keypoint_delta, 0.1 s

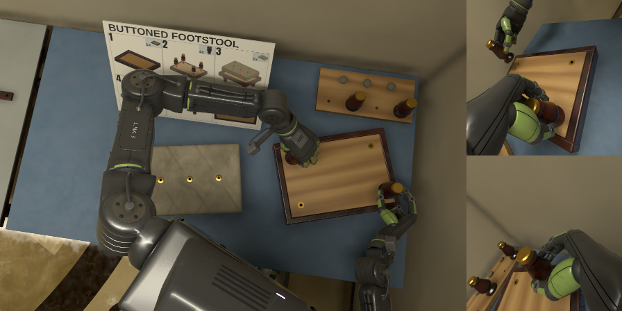R 410 1122 106, -11 40 91, 99 8 9, 35, tips 15 21 124, 24 71 125, 6 71 125, -10 43 56, -22 42 51. L 165 1153 211, -1 100 0, -80 0 60, 37, tips 15 -22 124, 21 -74 126, 4 -73 125, -12 -67 122, -28 -70 109. Base. Camera 1236, 0 98 18, 100 0 0

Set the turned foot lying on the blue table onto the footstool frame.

R500511500515502502485499500t503526493i498487497m500489496r500500500l501499501 L500501500511499491488499509t501479495i498515497m500509498r500500500l500499500 B500500500
